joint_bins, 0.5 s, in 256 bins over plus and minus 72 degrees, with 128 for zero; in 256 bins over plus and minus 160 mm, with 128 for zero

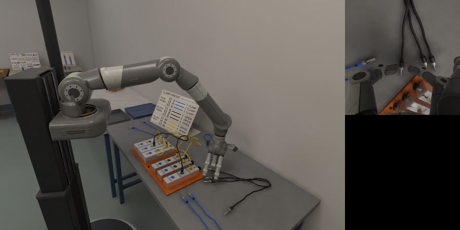R joints -3 73 -4 66 -9 48 111, 725 1 903, -1 -2 -100, -57 -82 2, 24, tips 0 -25 158, 30 125 156, 0 23 160, -30 124 157. Torso joints 991. Base. Camera 311 -843 1619, 17 90 -41, 99 -17 3

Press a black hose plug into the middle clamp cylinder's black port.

128 137 127 118 128 129 128 40 128 128 128 128 128 128 128 128 128 128 128 128 128 128 128 128
